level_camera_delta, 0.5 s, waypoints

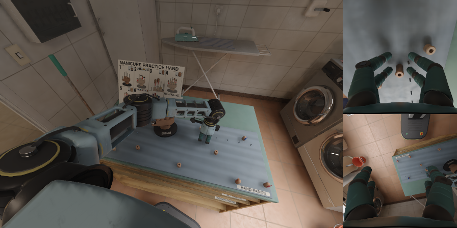R 345 175 53, 0 100 0, -88 0 48, 112, tips 19 -66 131, 19 66 131, -19 66 131, -19 -66 131. L 178 599 355, 0 100 0, 38 0 93, 32, tips 19 24 131, 19 -24 131, -19 -24 131, -19 24 131. Base. Head 29 49. Camera 631, 0 75 66, 100 0 0

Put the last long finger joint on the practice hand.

R500500500i500500500m500500500 L500504500500500500501i500500500m500507501r500493501 B500500500
